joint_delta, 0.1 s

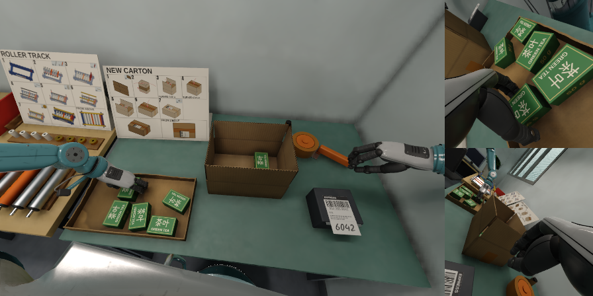R joints 24 44 -2 91 102 -82 -65, 463 -287 207, 13 40 -91, 27 86 42, 6, tips 15 37 124, 21 57 126, 4 58 125. L joints 82 79 -123 101 114 -29 -88, 337 397 31, 11 19 -98, -15 97 17, 72, tips 15 -3 124, 21 -90 125, 4 -90 125. Torso joints 335. Base. Head 12 52. Camera 132 16 624, 60 13 -79, 21 -98 0

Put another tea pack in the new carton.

R500500500500500500500501t500499500i500501499m500500499 L500499500499501499497499t500498500i500502500m500501500 B500500500 E499500
